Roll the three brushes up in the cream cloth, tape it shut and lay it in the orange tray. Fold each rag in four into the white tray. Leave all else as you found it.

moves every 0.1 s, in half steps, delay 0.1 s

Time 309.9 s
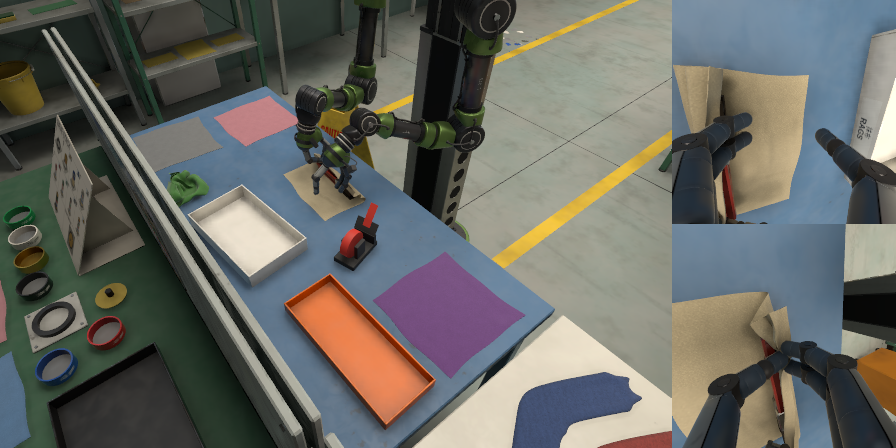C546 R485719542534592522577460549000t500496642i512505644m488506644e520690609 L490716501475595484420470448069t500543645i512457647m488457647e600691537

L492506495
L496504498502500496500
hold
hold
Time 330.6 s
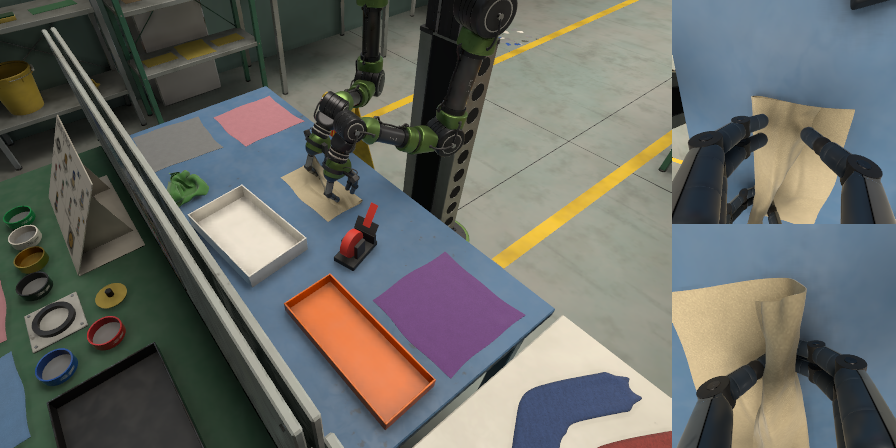C546 R482728538500600500580500560012t500485644i512514645m488514646e529691625 L502717498514598512423518439038t500528645i512473647m488473647e582690531

L506480520490500511500t500501500i500499500m500499500
L503484517494500509500t500505500i500495500m500495500
L504488510494502506500t500503500
L502492506
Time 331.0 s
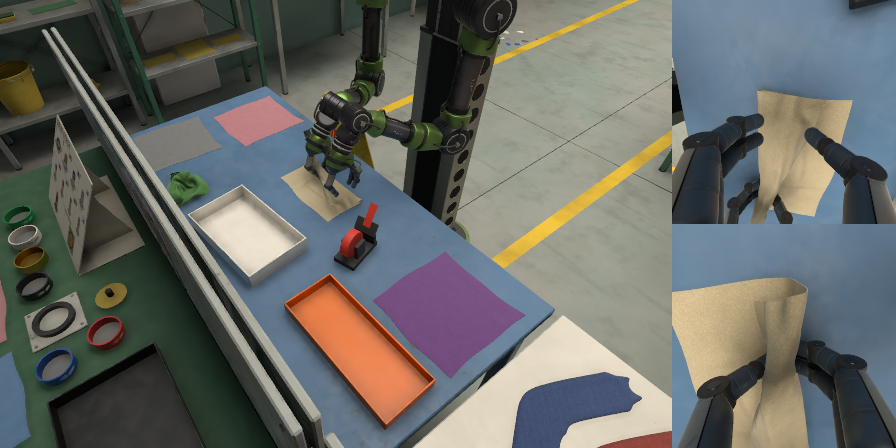C546 R482728538500600500580500560011t500486643i512514645m488514645e529691625 L502715500508599507422511438044t500531646i512470647m488470647e587691533

L502496503
L501498502
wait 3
L500500504i500499500m500499500
L501500509499500503500t500502500i500497500m500497500
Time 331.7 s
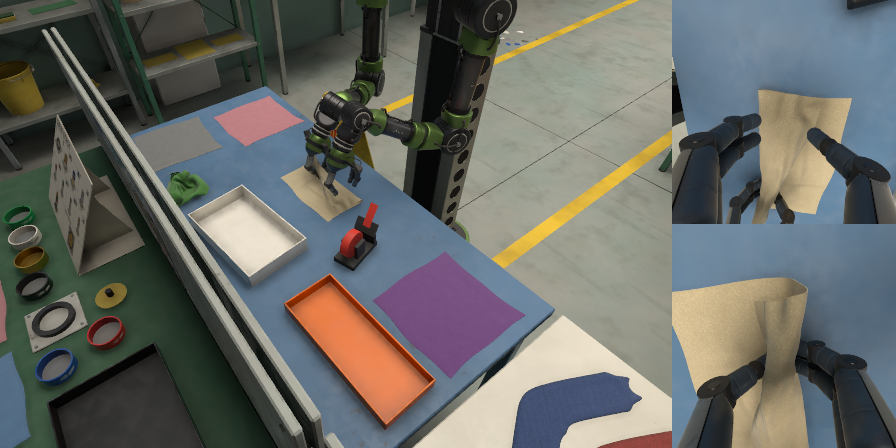C546 R482728538500600500580500560011t500486643i512514645m488514645e529691625 L502714501507600506421509439050t500534645i512467647m488467647e587691534

L500500519498500504500
L500500526496500505500t500504500i500496500m500496500
L498502534494500506500
L499502539495502508500t500504500i500496500m500496500
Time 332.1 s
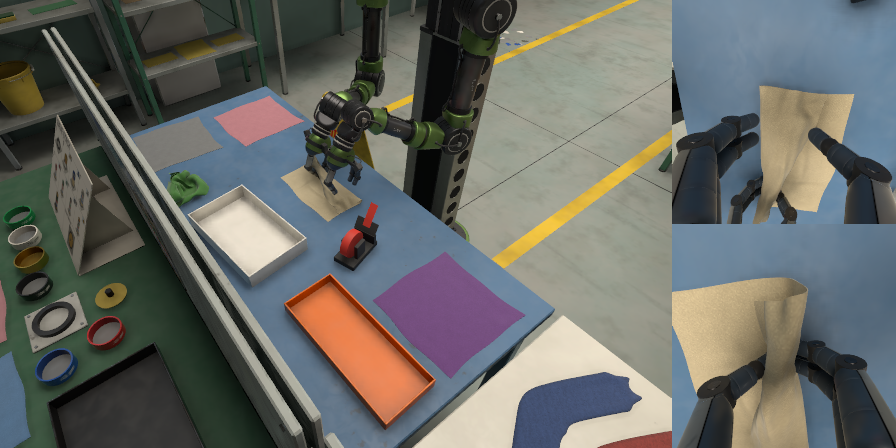C546 R482728538500600500580500560011t500486643i512514645m488514645e529691625 L502714503505600505421507439054t500536645i512465647m488465647e589691534

L499502539495502508500t500503500
L501502535495502508500t500503500i500497500m500497500
L501502528
L500500519498500504500
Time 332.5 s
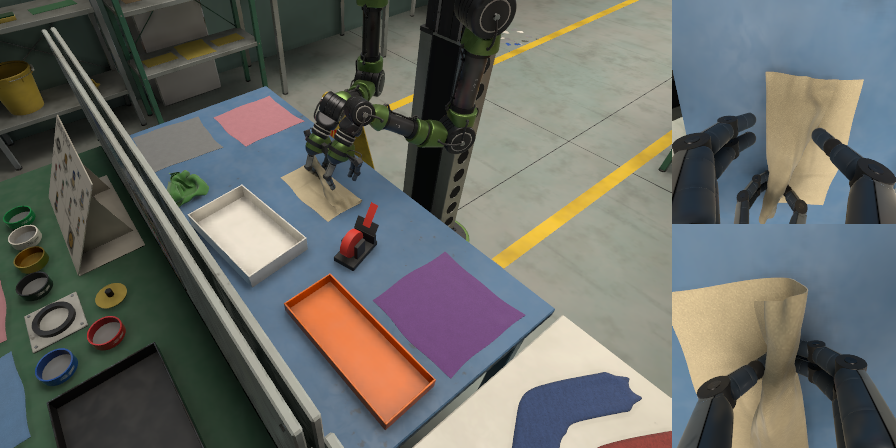C546 R482728538500600500580500560011t500486643i512514645m488514645e529691625 L501714509501600501421502439062t500540645i512461647m488461647e593691536

L499500510
hold
hold
hold
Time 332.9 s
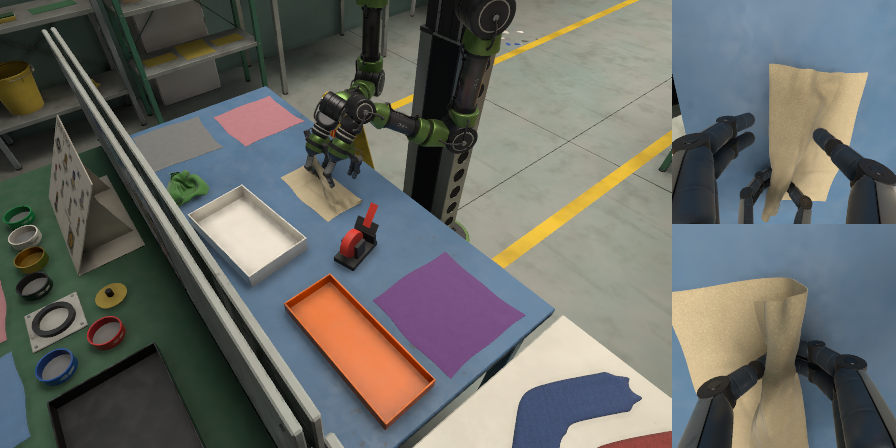C546 R482728538500600500580500560011t500486643i512514645m488514645e529691625 L501715511500600500420500439063t500541645i512460647m488460647e594691536

hold
hold
L504498502
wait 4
L500502500t500501500i500499500m500499500
L499504498
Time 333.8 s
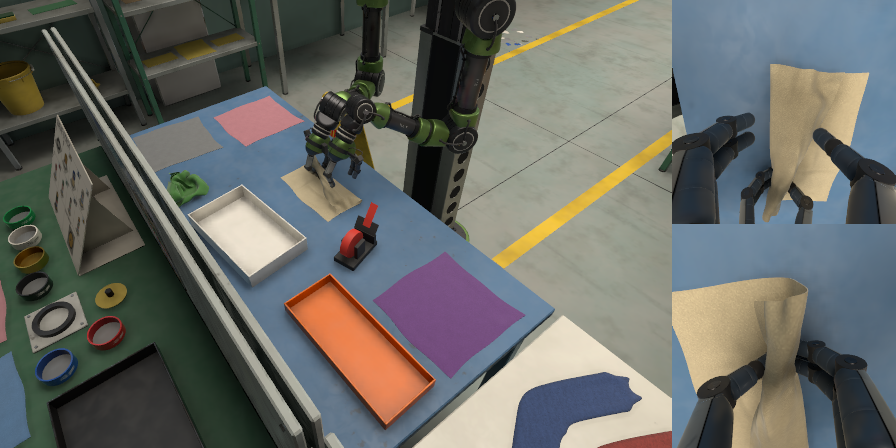C546 R482728538500600500580500560011t500486643i512514645m488514645e529691625 L501715512500600500420500439063t500541645i512460647m488460647e594691536

L497506499t500502500i500498500m500497500
L496508500t500502500i500498500m500498500
L493510500500502500500
L493512500
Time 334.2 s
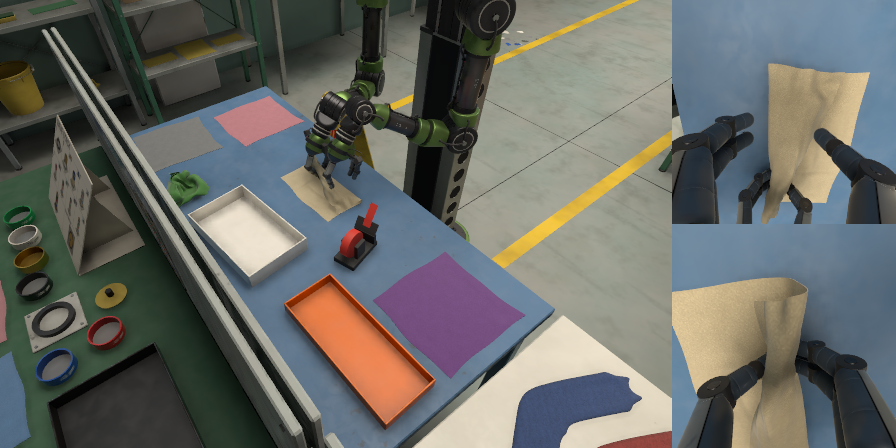C546 R482728538500600500580500560011t500486643i512514645m488514645e529691625 L501716511500600501421500439066t500542645i512459647m488459647e594691536

L494512499t500503500i500497500m500497500
L494512499
L494512499
L494510499
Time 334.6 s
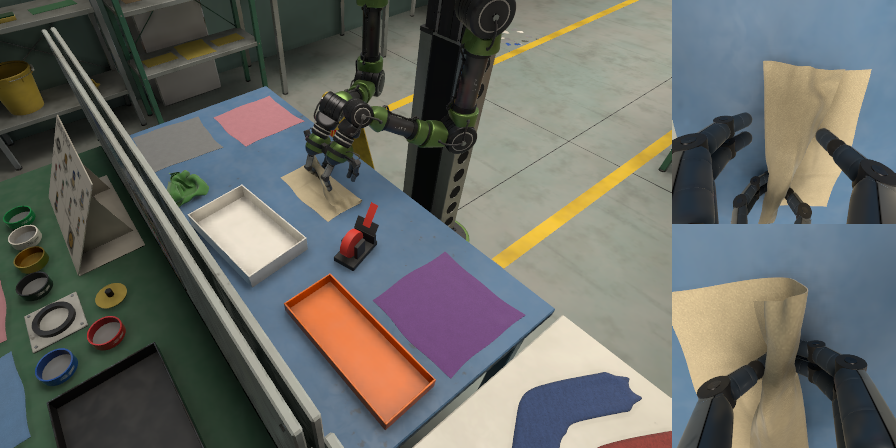C546 R482728538500600500580500560011t500486643i512514645m488514645e529691625 L500718511500600501420500440071t500545645i512457647m488457647e594691536

L496510500498500501500
L496512500
L497514499
L497514499
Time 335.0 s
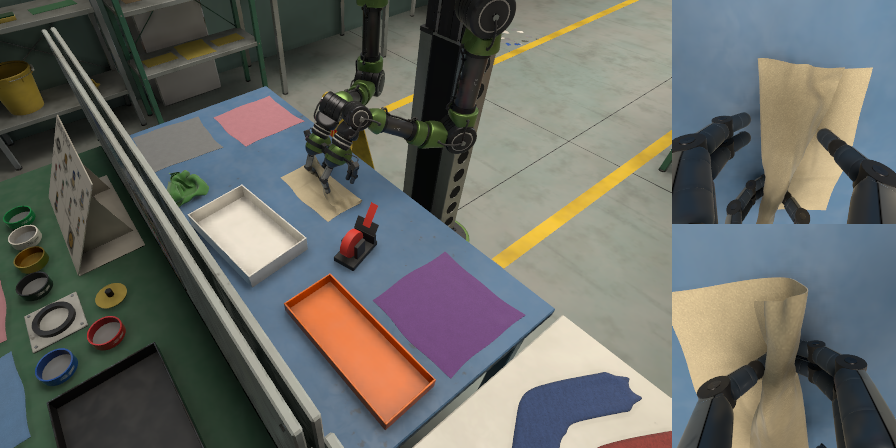C546 R482728538500600500580500560011t500486643i512514645m488514645e529691625 L498720511500600500420500440073t500545645i512456647m488456647e593691536

L497512499
L498512501
L498512501
L500514500
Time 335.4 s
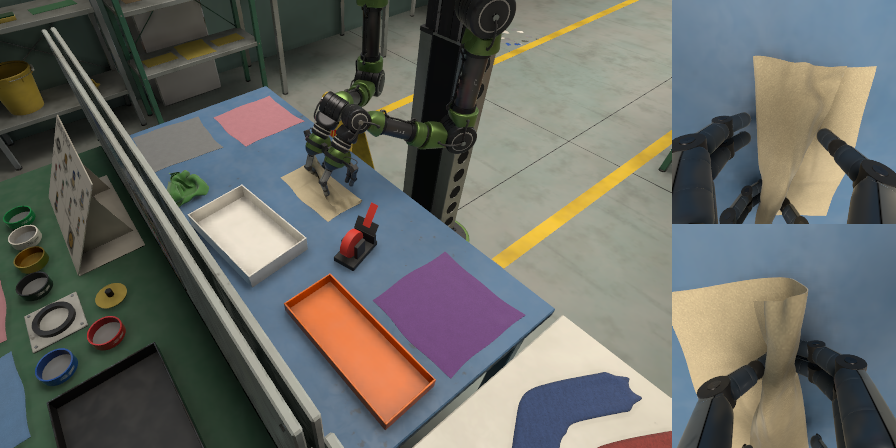C546 R482728538500600500580500560011t500486643i512514645m488514645e529691625 L498722511500600500420500440073t500545645i512456647m488456647e593691536

L500514500
L500514500
L500512500
L501514502
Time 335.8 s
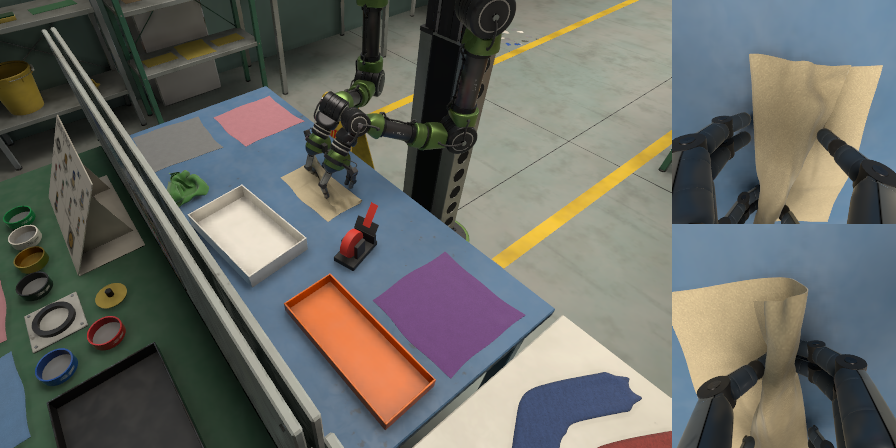C546 R482728538500600500580500560011t500486643i512514645m488514645e529691625 L497725510499600500420500440073t500545645i512456647m488456647e594691536

L501512502
L501510502
L500506500
hold
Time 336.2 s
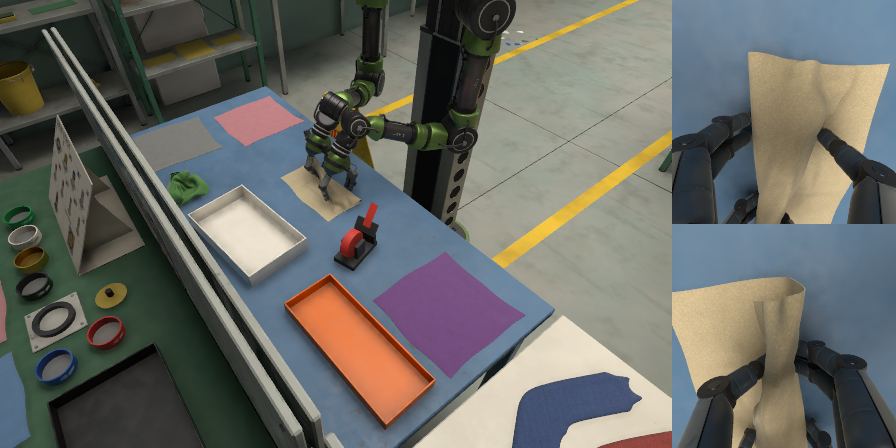C546 R482728538500600500580500560011t500486643i512514645m488514645e529691625 L497727510500600500420500440073t500546645i512456647m488456647e594691536

hold
hold
L504500502t500498500i500502500m500502500
Lt500496500i500503500m500503500
L505500504
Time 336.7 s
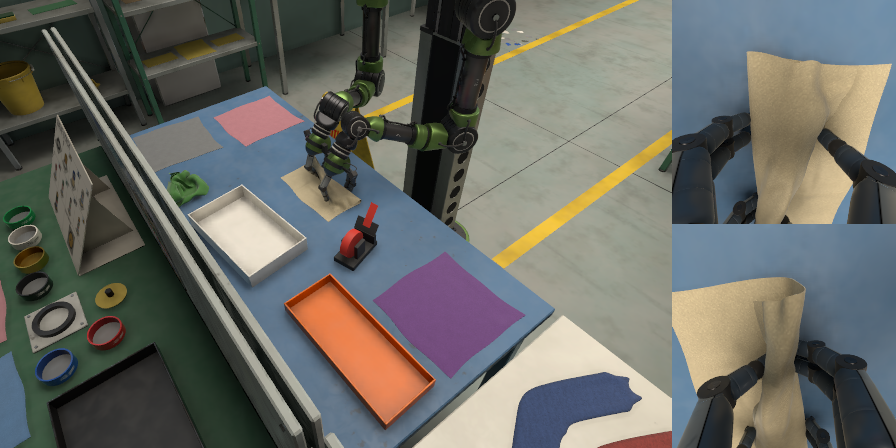C546 R482728538500600500580500560011t500486643i512514645m488514645e529691625 L497728510500600500420500440072t500545645i512456647m488456647e594691536

hold
L505498504t500493500i500505500m500505500
Lt500489499i500508499m500508499
L504498502t500489498i500509499m500509499
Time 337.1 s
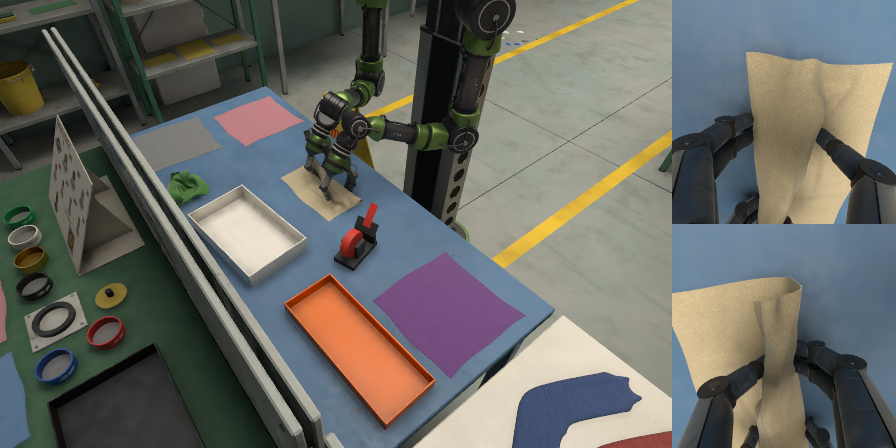C546 R482728538500600500580500560011t500486643i512514645m488514646e529691625 L498728511500600500420500440063t500540645i512460647m488460647e595691536

L504498502t500490498i500509499m500509499
L505498504t500491499i500509500m500509500
Lt500492499i500508499m500508499
Lt500493499i500508499m500507499
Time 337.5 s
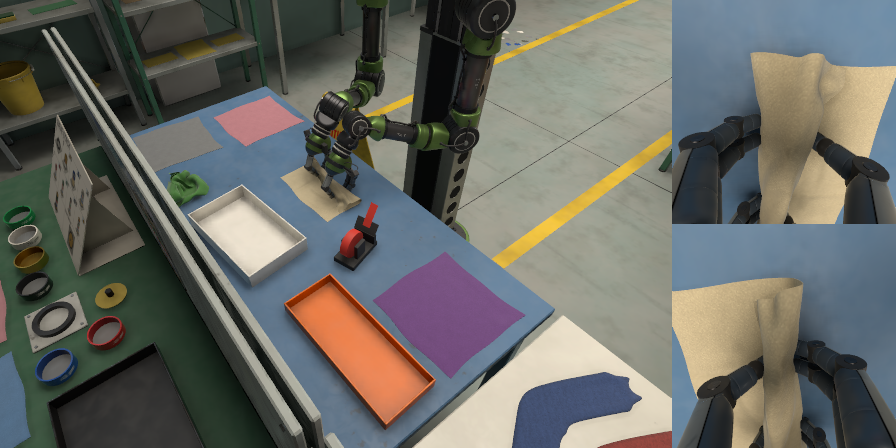C546 R482728538500600500580500560011t500486643i512514645m488514646e529691625 L498728511500600500420500440041t500528644i512470646m488470646e596691536

L504500502t500494499i500507499m500507499
Lt500496500
L505498504t500496500i500505500m500505500
Lt500497500i500504500m500505500
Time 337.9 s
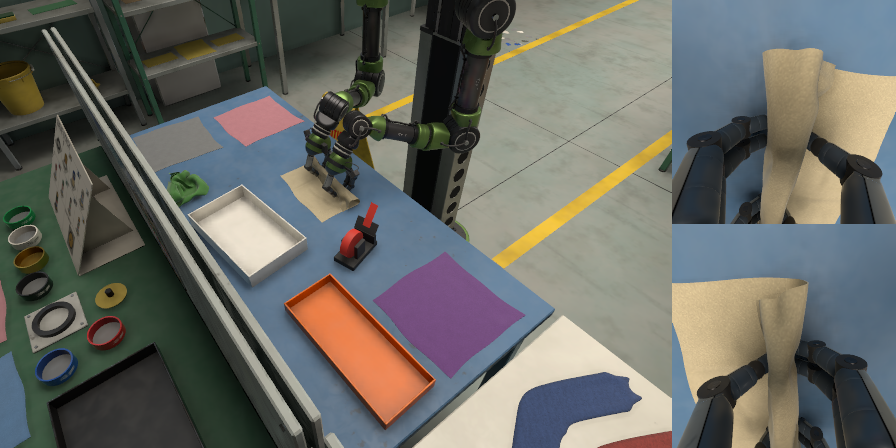C546 R482728538500600500580500560011t500486643i512514646m488514645e529691625 L499728511500600500420500440028t500522643i512477645m488476645e596691537

L504498502t500499500i500502500m500503500
Rm500495499 Lt500500501
Lt500501502i500500501m500500501
Lt500502502
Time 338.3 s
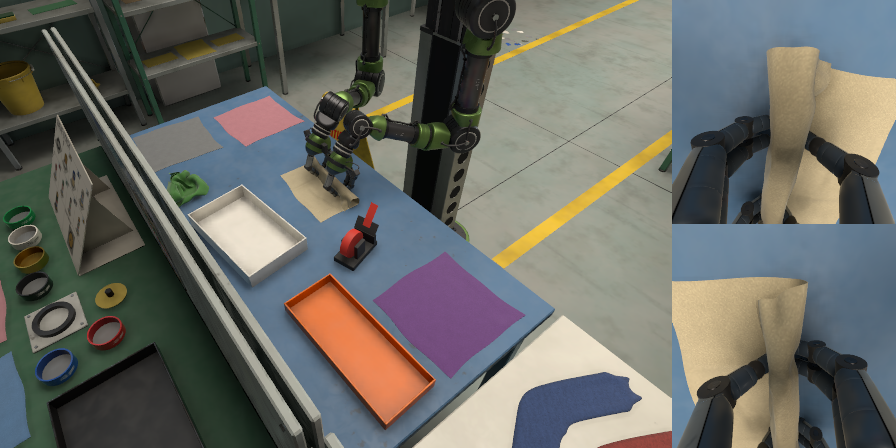C546 R482728538500600500580500560011t500486643i512514646m488513645e529691625 L499728512499600500420500440025t500520643i512479645m488479645e596691537

hold
Lm500501500
Rm500495498
hold
Lt500497499i500502500m500503500
Lt500494498i500505499m500505499
Lt500491497i500507498m500507498
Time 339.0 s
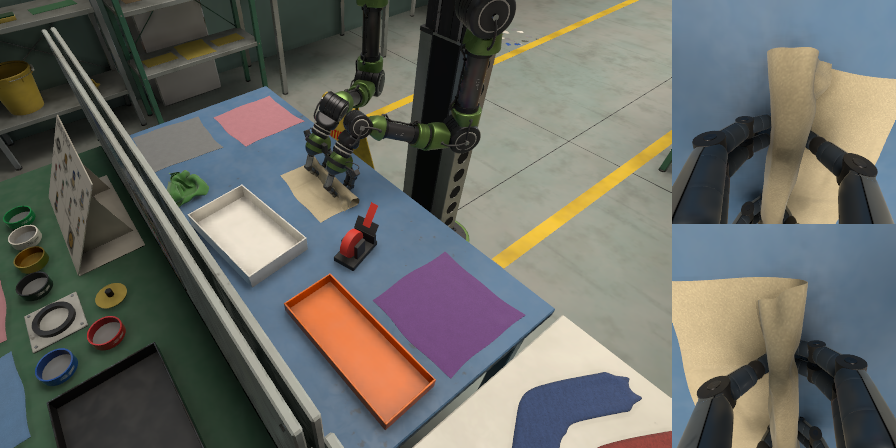C546 R482728538500600500580500560011t500486643i512514646m488513646e529691625 L499728512500600500420500440026t500522645i512479646m488479646e596691537

Lt500492498i500506498m500507498
Li500506498
hold
hold
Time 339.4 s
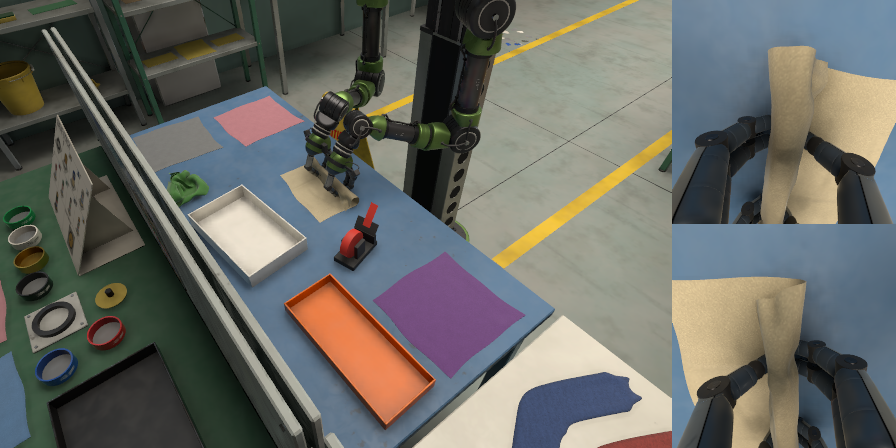C546 R482728538500600500580500560011t500486643i512514646m488513646e529691625 L499728512500600500420500440021t500519644i512481646m488481646e596691537

R501500502502500499500 L501498502501500497500
R501498502502500496500 L501498502502500496500
R500498500505500492500 L500498500505500492500
R499498498507500489500 L499498498507500489500t500493498
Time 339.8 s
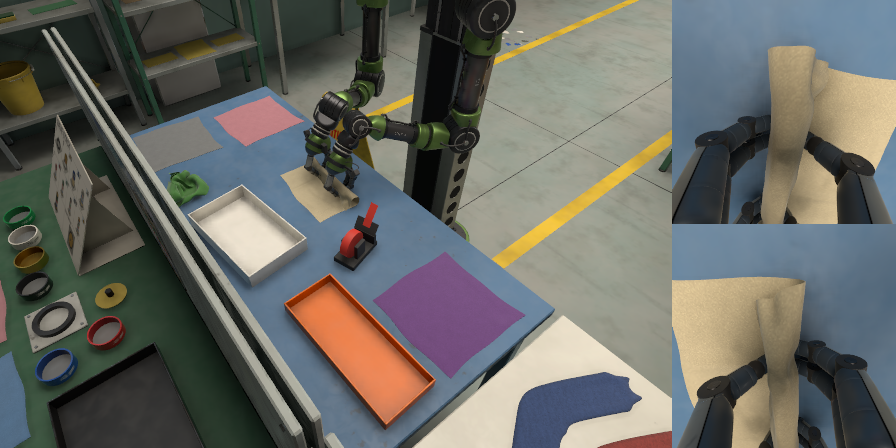C546 R482728538501600501580499560011t500486643i512514646m488513646e529691625 L499728512501600500420501440021t500519644i512481646m488481646e596691536

R497496499510500486500 L497496499509500485500
R497496499513500483500 L497496499513502483500
R497496499513500483500 L497496499513500483500
R498494497512500481500 L498496497514500481500
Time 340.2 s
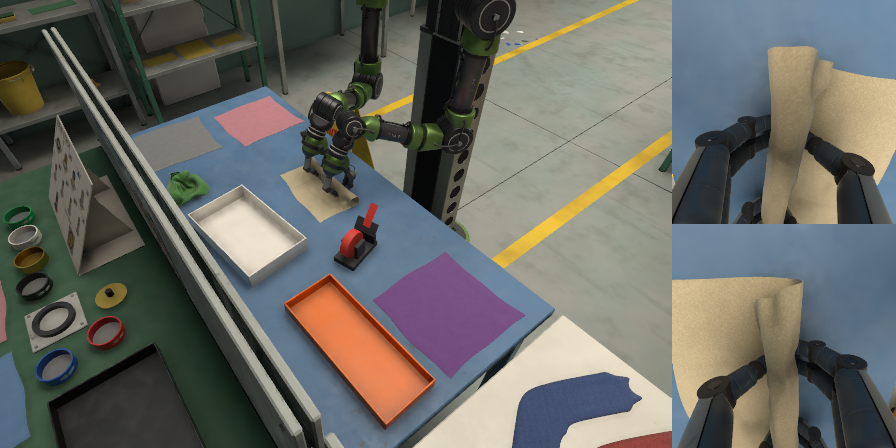C546 R482727537510599507579488559011t500486643i512514646m488513646e527691620 L499727512510599507420512441021t500519644i512481646m488481646e590691535

R498494497512500481500 L496496498513500480500m500507498
R496494498514498481500 L496494498513500480500
R496496498514500481500 L496496498512500481500
R496496498514500481500 L496496498513500483500
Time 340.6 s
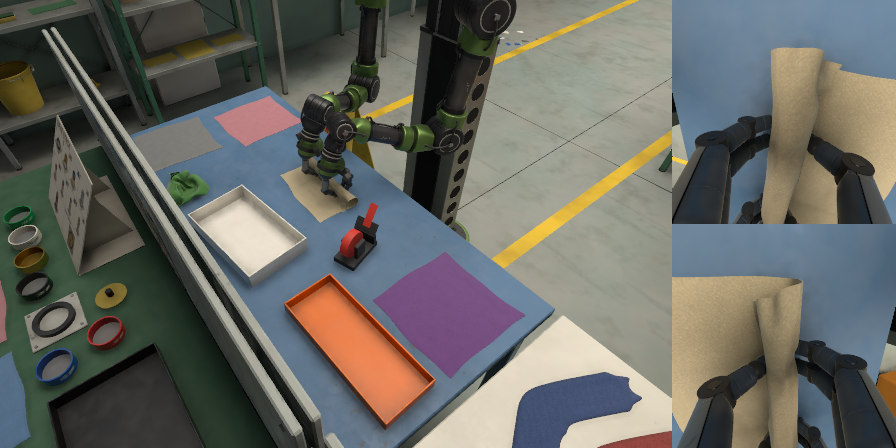C546 R481727537521597515577474558011t500486643i512514646m488513646e523691614 L498727511521597515423526442021t500519645i512481646m488481646e583691533

R496496498512500481500 L496496498513500483500
R499496498512500481500 L497496499514500481500
R496496498512500481500 L497496499513500480500
R496494498514500481500 L496496498513500480500
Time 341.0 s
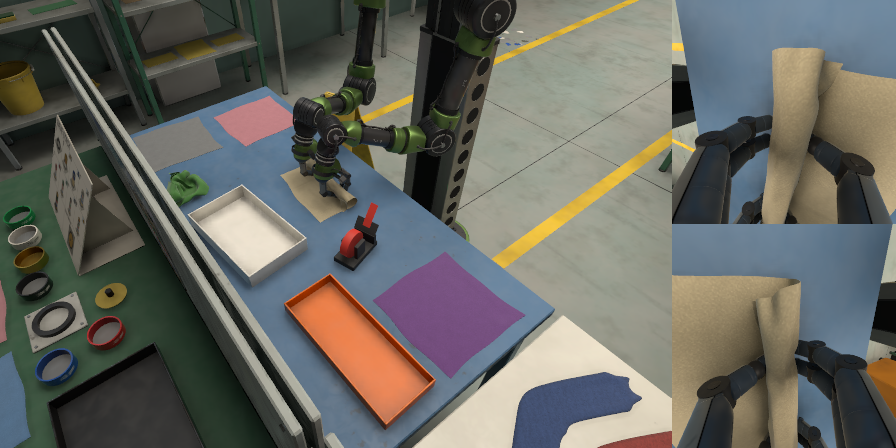C546 R481726537532592522574461555011t500486643i512514646m488513646e519689607 L498726511531592522426538445021t500519645i512482646m488481646e575689531

R496496498514500481500 L496496498512500481500
R496496498512500481500 L496496498512500481500
R496496498512500481500 L496496498513500483500i500506499
R498496497512500481500 L498498497513500483500
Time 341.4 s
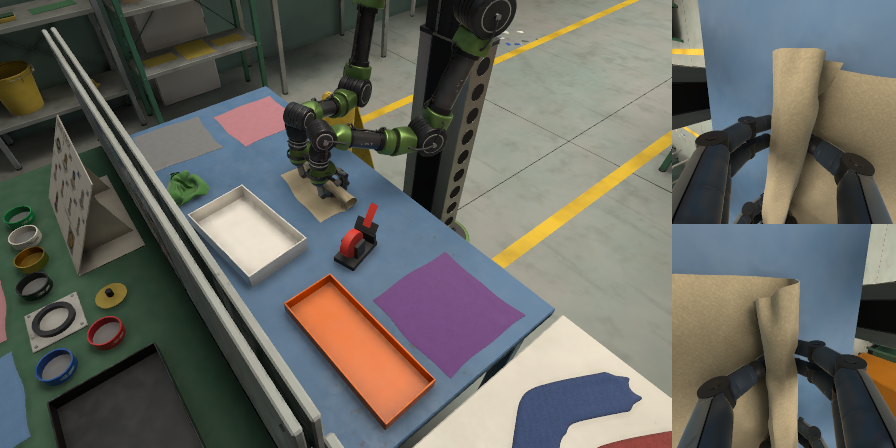C546 R480726536542586529569449552011t500486643i512514646m488513646e514687601 L497726511542586529431551448021t500519645i512482646m488481646e568687528

R498496497514500481500 L498498497513500483500
R496498498514500481500 L496498498513500480500
R496498498513500483500 L496496498513500480500t500492497
R496496498512500481500 L496496498513500480500
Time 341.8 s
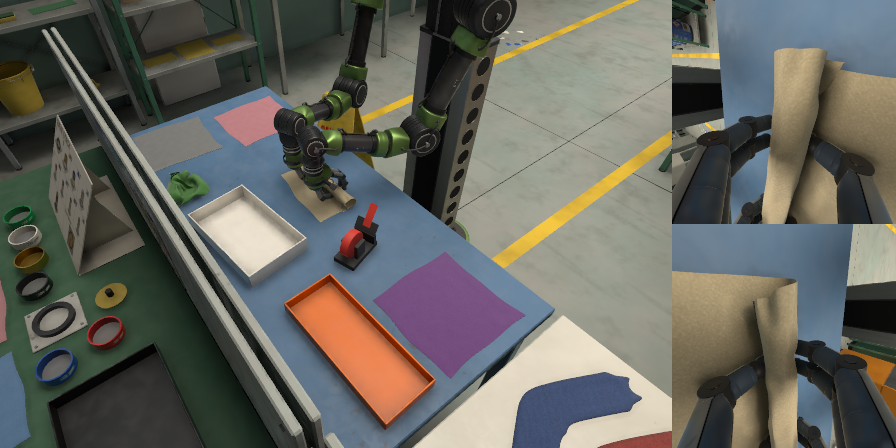C546 R480725536551578536562438547011t500486643i512514646m488513646e510685596 L497726510551578535438562453021t500519645i512482646m488481646e562685526

R496498498512500481500 L496498498513500483500
R496496498512500481500 L496498498513500483500
R496498498512500481500 L496498498513500483500
R496498498513500483500 L496498498513500483500
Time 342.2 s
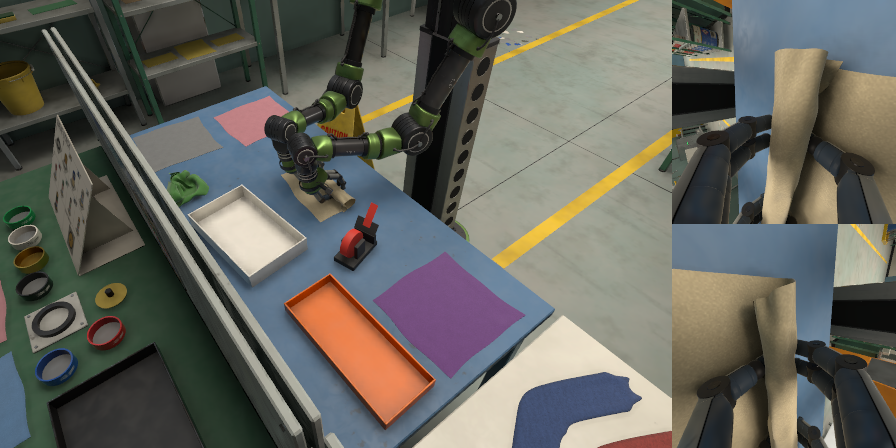C546 R479725535559569541555428542011t500486643i512514646m488513646e505682591 L496725510559569541445572458021t500519644i512482646m488481646e555682523

R496498498514500481500 L496498498512500481500
R496498498514500481500 L496498498512500481500
R496498498512500481500 L496498498513500480500
R496498498512500481500 L498498497513500483500
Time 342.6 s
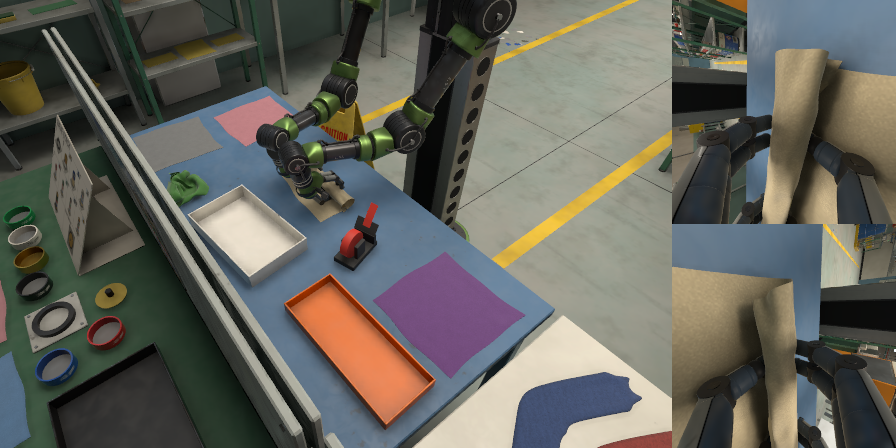C546 R478725535567558547546419536011t500486643i512514646m488513646e501678586 L496725509567558546454581464021t500519644i512482646m488481646e549678520

R496498498511500484500 L498498497511500484500
R499498498509500485500 L499500498510500486500
R499498498507500489500 L500502500509498487500
R500500500505500492500 L503504501506498491500i500507498
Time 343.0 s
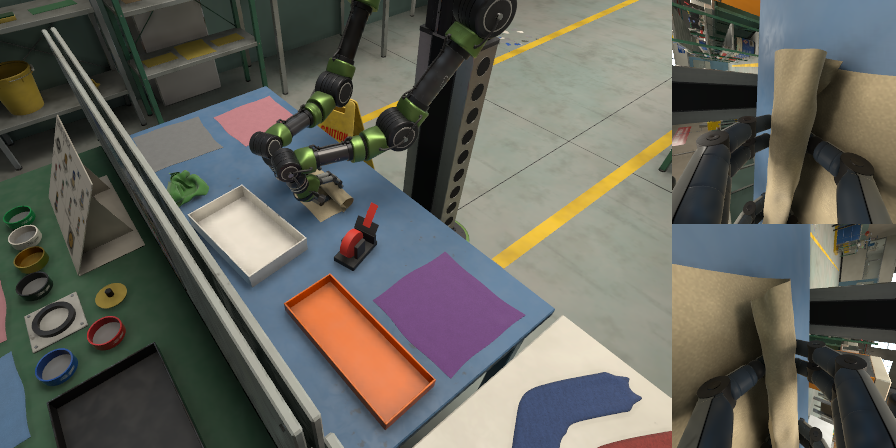C546 R478724534572548550537412530011t500486643i512514646m488513646e496674581 L495724509572549549461587469020t500518644i512481646m488480646e543673517

L503506501m500508498
L503506501504500495500t500493498
hold
hold
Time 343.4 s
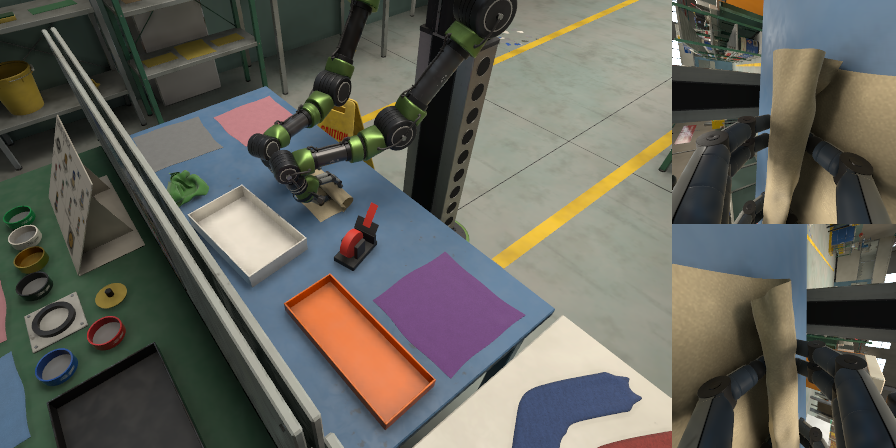C546 R477724534573546551536411529011t500486643i512514646m488513646e495673580 L495724509572548550463588471020t500518645i512481647m488480647e541672516

Lt500493497i500508497
Lm500509497
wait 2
R501500502
R501500502502498499500 Li500509498
R501498502
R503498501503498501500
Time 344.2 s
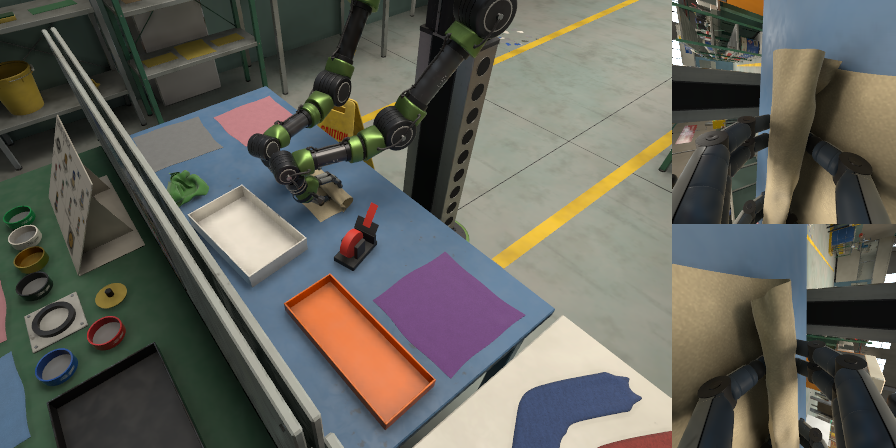C546 R477724534573546551536411529011t500486643i512514646m488513646e495673580 L494724508572547550463588471020t500517645i512481646m488480647e541672516

R503496501
R503496501501500502500
R501494502501500502500t500505499m500496499
Rt500501500i500499500m500499500
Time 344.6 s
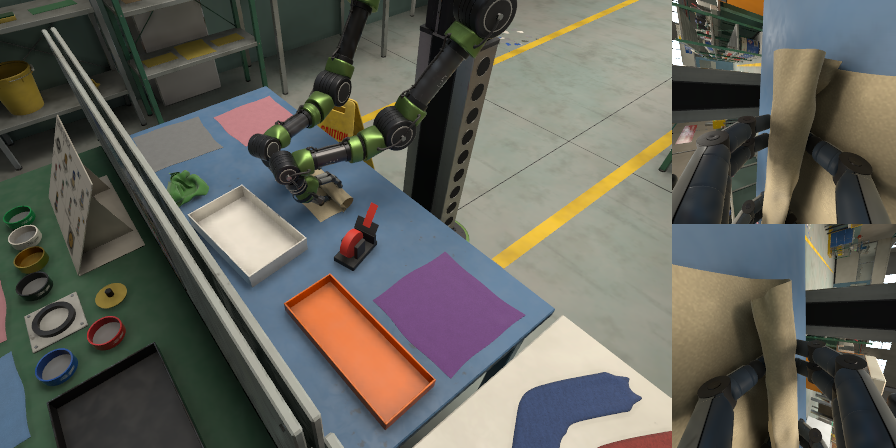C546 R477723534572546552536411529011t500486643i512514646m488513646e495673579 L494724508572547550463588471020t500517645i512481647m488480647e541672516

R500496500501498502500t500495502i500504501m500505501
R502496499t500493502i500506501m500507501
R502494499499498503500t500490502i500509501m500510501
Rt500492500i500506500m500507500
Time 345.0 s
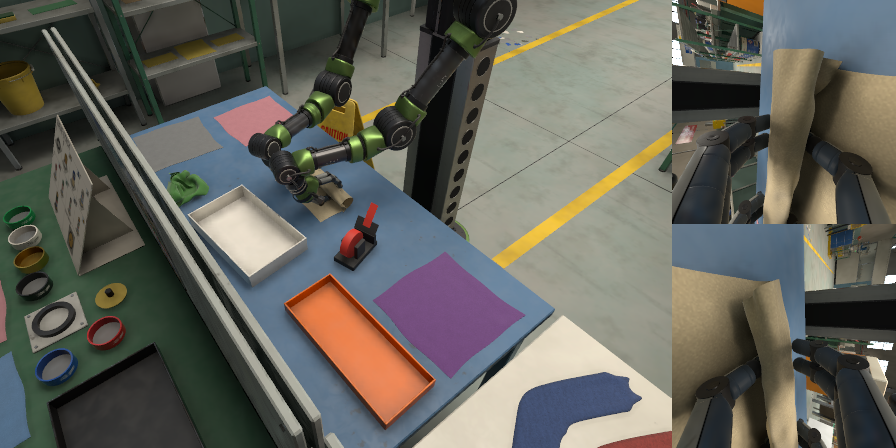C546 R477723534571546552537411528020t500481646i512518646m488518647e495673579 L494724508572547550463588471020t500517645i512481647m488480647e541672516

R501496502499500503500t500494500i500506500m500506500
R501496502499500503500 Lt500492497
R500496500499500506500t500497500i500505500m500505500
R500496500497500507500
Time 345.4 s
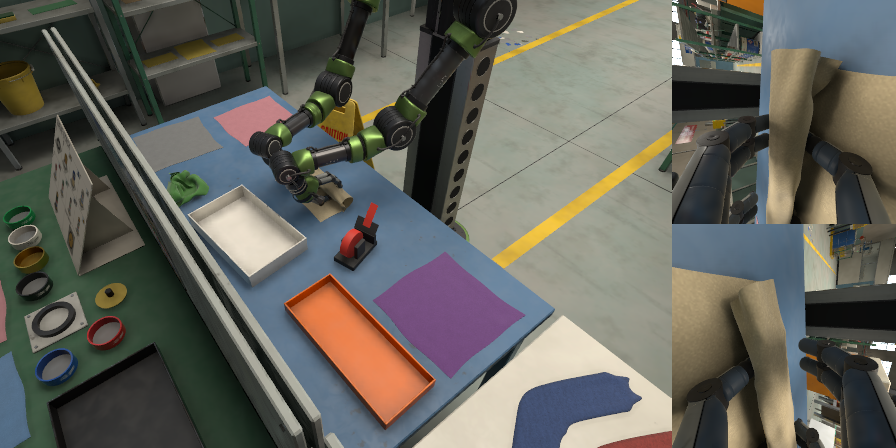C546 R477722534570548552538412529034t500474646i512525647m488525647e496673580 L494724508572547550463588471020t500517645i512481647m488480647e541672516

R500496500497500507500t500496500i500505500m500505500
R500498500496500505500
R500498500494500506500t500495500i500505500m500505500
R500498500494500509500
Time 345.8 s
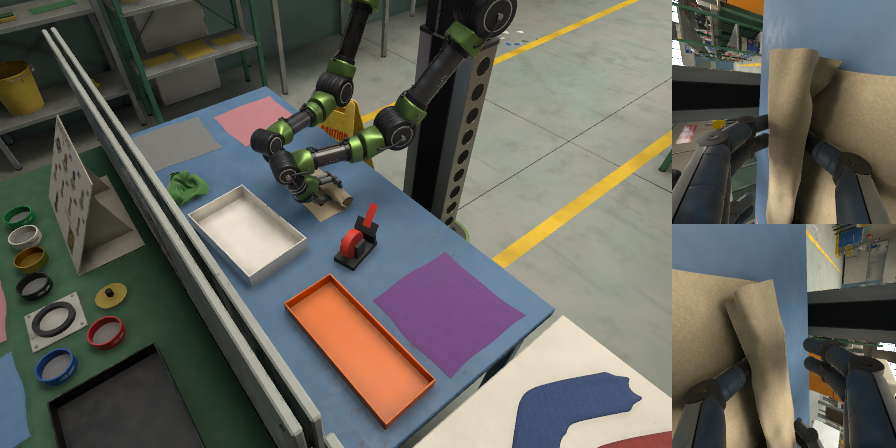C546 R477722534569551552541414530042t500470646i512529647m488529647e497674581 L494724508572547550463588471020t500517645i512480647m488480647e541672516

R500496500491500513500t500495500i500505500m500505500
R499496498491500515500
R498496497486500519500t500495500i500505500m500505500
R495496496483500522500
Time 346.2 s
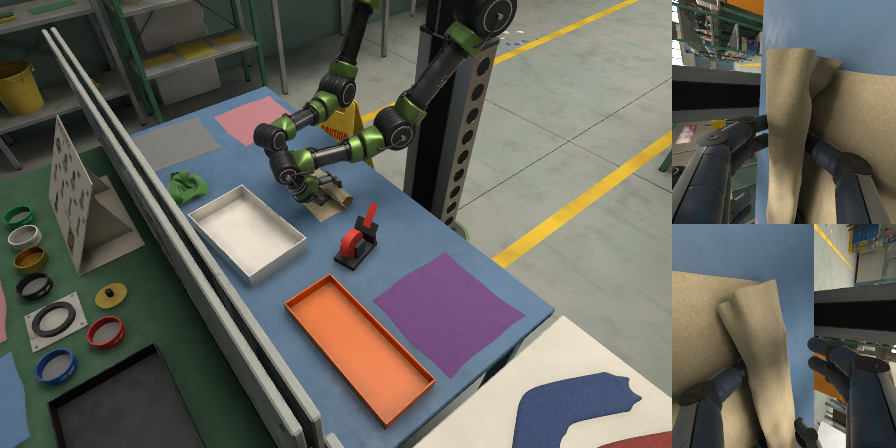C546 R477722534565558549546418534051t500465646i512534647m488534647e499676583 L494724508572547550463588471020t500517645i512480647m488480647e541672516

R496496498481500526500t500496500i500504500m500504500
R496496498479500527500i500503500m500503500
R500496500479500530500
R500496500479500530500
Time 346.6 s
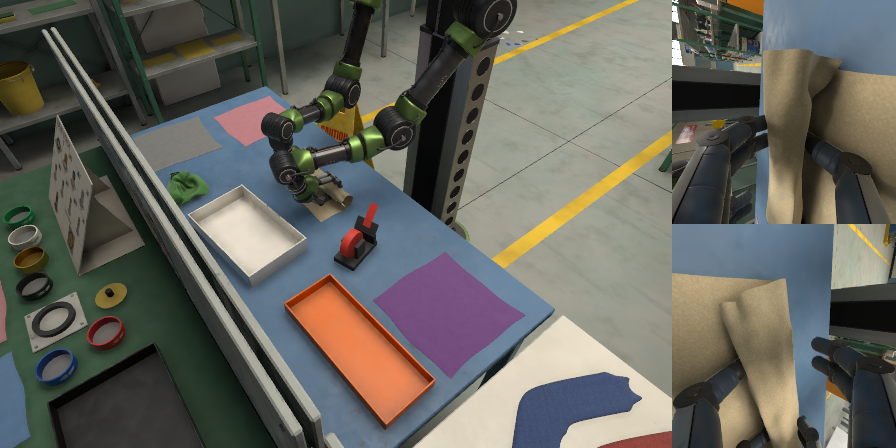C546 R476721533554573541559432544060t500460646i512538647m488538647e503680588 L494724508572547550463588471020t500517645i512480647m488480647e541672516

R504496502479500530500t500499500i500501500m500501500
R504496502477500531500
R504498502477500531500
R504498502477500531500
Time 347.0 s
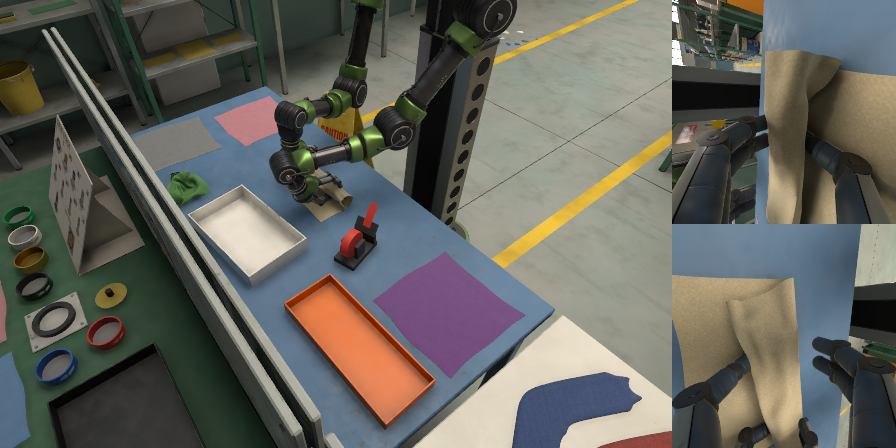C546 R476721533542585531568448551062t500460646i512539647m488539647e510685595 L494724508572547550463588471020t500517645i512480647m488480647e541672516

R504498502477500531500t500499500i500501500m500501500
R505496504477498531500
R505498504476500534500
R505498504476500534500
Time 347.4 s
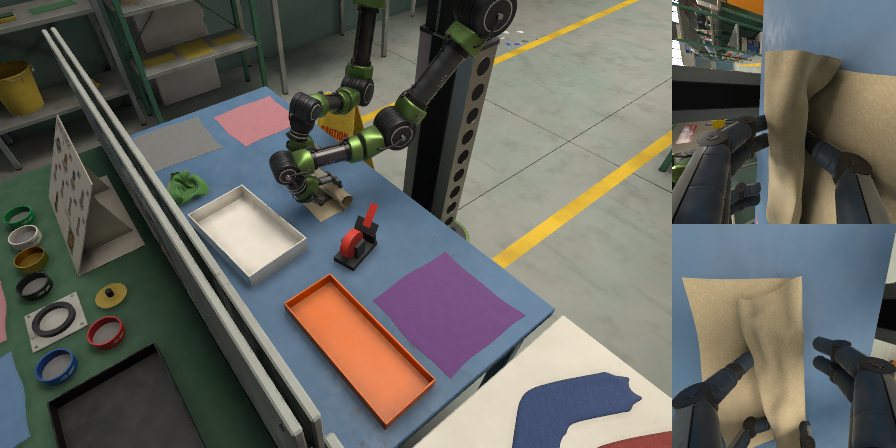C546 R475721533523596517577472557063t500459646i512539647m488539647e517688604 L494724508572547550463588471020t500517645i512480647m488480647e541672516

R507500503475500532500
R506500506477500531500
R506500506477500531500
R506500506477500531500
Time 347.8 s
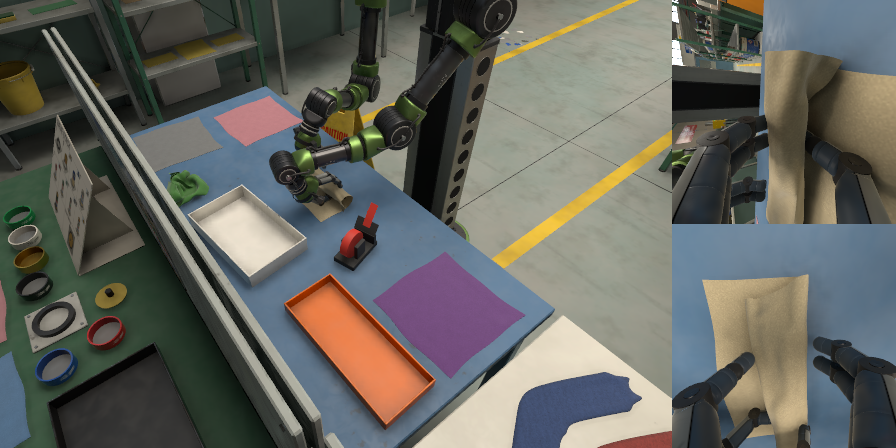C546 R476721533504600503580495560064t500459646i512540647m488540647e523691614 L494724508572547551463588471020t500517645i512480647m488480647e541672516

R508500505475500532500t500501500i500499500m500499500
R508502505475500532500
R508502505476500534500t500502500i500498500m500498500
R505504504478500533500t500506499i500496499m500496499
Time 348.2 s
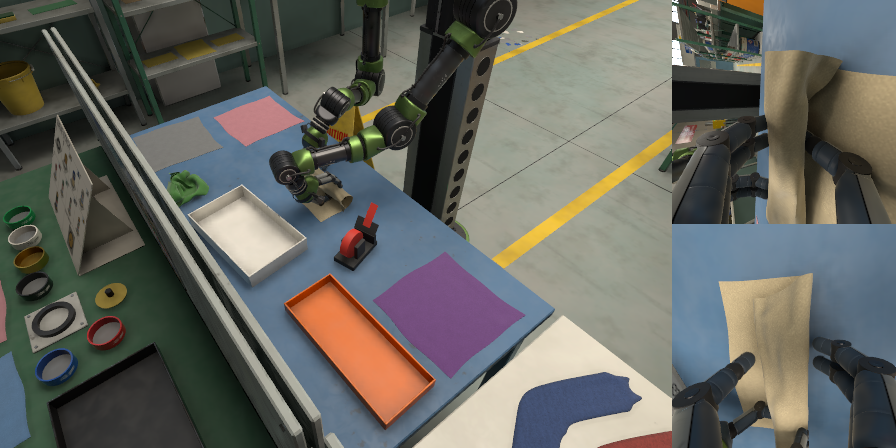C546 R476721534485598489579519559063t500459646i512539647m488539647e529691626 L494724508572547551463588471020t500517645i512480647m488480647e541672516

R505504504477500531500t500501500i500499500m500499500
R505506504477502531500t500505500i500496500m500496500
R507506503477502531500t500502500
R507508503479502530500t500504500i500498500m500498500
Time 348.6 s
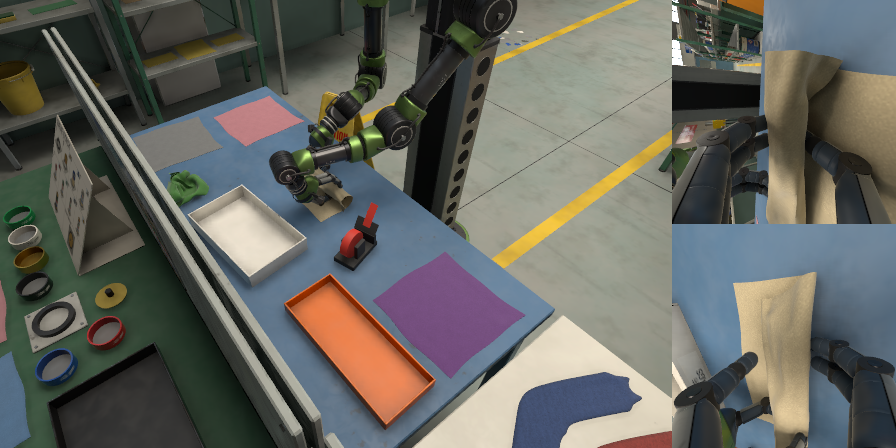C546 R477722534469593478575538555057t500462646i512537646m488537646e533691637 L494724508572547551463588471020t500517645i512480647m488480647e541671516

R507506503482500523500t500501500i500499500m500499500
R506506501487500517500m500499500
hold
hold
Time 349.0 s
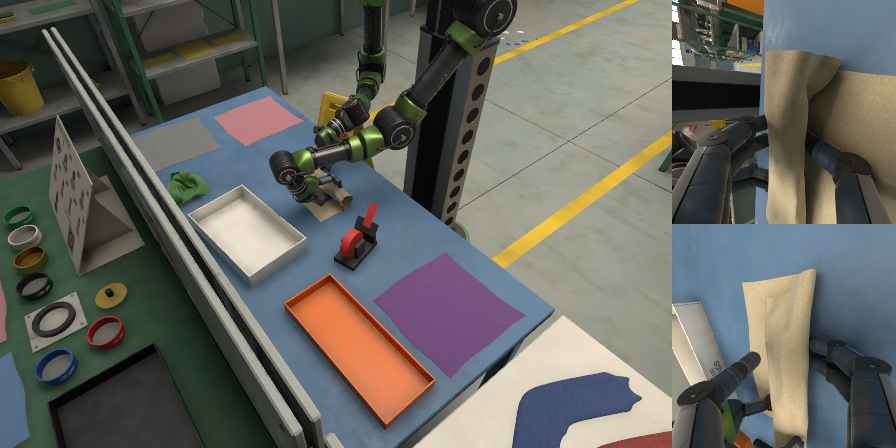C546 R477723534455583468568555549052t500465646i512535646m488535647e533689644 L494724508572547551463588471020t500517645i512480647m488480647e541671516

R501500502498500501500
hold
hold
hold
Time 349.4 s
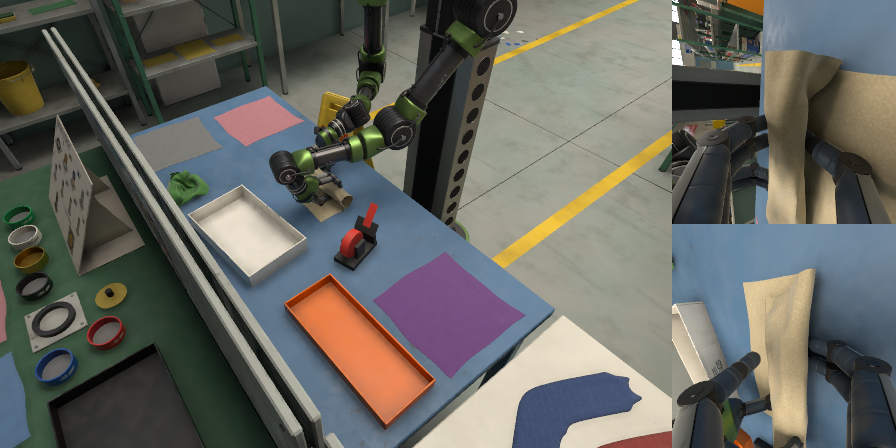C546 R477723534454583467567556548052t500465646i512535646m488534647e533689645 L494724508572547551463588471020t500517645i512480647m488480647e541671516

R500498500t500499500m500501500 L507504503
R499498498502500499500t500497500i500502500m500502500
R499496498504500495500
R500496496506500494500t500496500i500504500m500504500
R500494496506500491500t500497500
